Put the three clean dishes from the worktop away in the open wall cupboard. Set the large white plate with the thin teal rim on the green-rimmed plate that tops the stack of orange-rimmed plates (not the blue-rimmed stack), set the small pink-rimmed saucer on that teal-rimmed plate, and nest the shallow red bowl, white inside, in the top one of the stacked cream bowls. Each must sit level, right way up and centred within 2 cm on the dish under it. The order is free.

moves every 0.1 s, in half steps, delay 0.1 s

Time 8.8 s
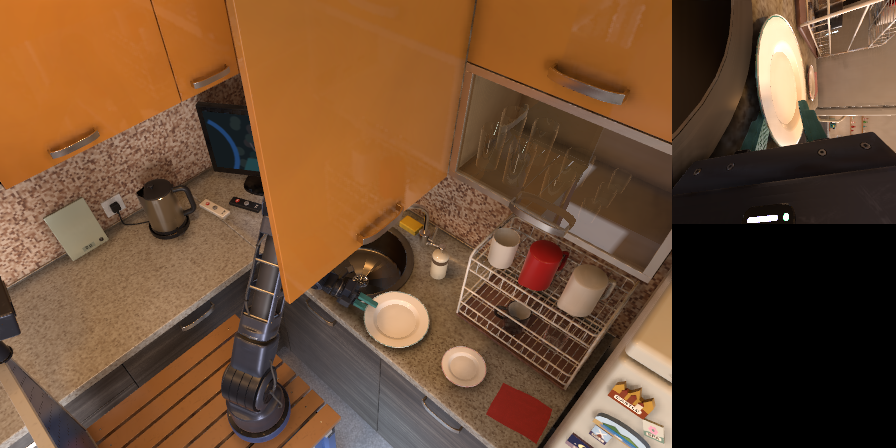C547 R519883499585534460530406486040e456742493

hold
hold
R500498500500500500460
hold
hold
R500500500
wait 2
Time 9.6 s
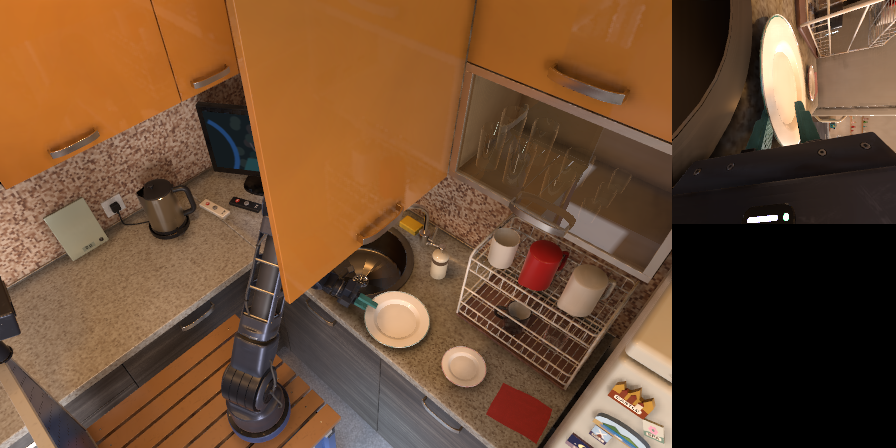C547 R519883499585534460530406485019e456742493

hold
hold
hold
hold
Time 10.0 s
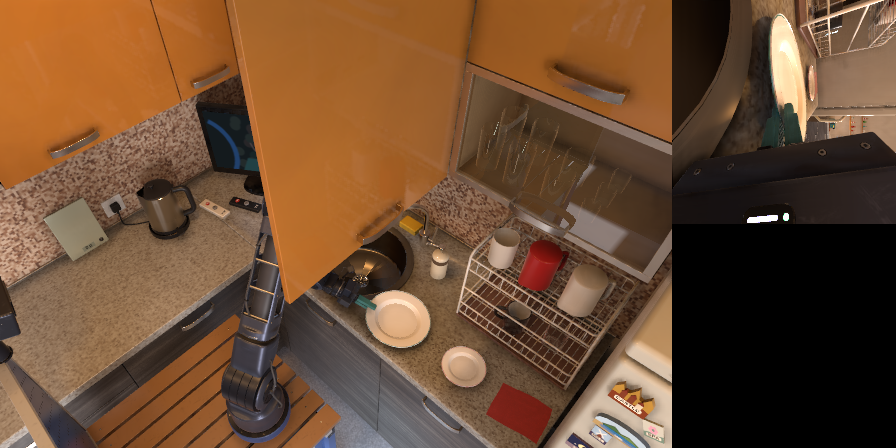C547 R519883499585533460530406486004e456743493

R500476500498500496500
R498450502495500492500
R494416505495498486500
R487398509492494485500
R477382514495488486500
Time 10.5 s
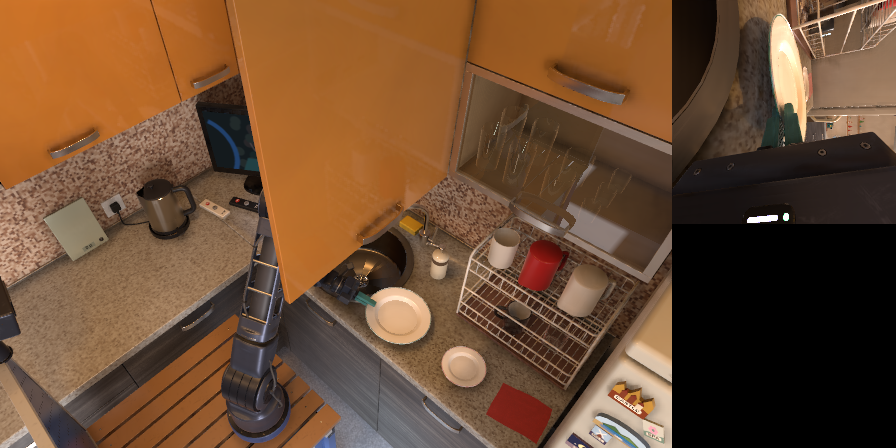C547 R519877499586531459528405487004e453739489

R470376521495484490500
R464374526497480494500
R463374528500478496500
R459374530500476496500
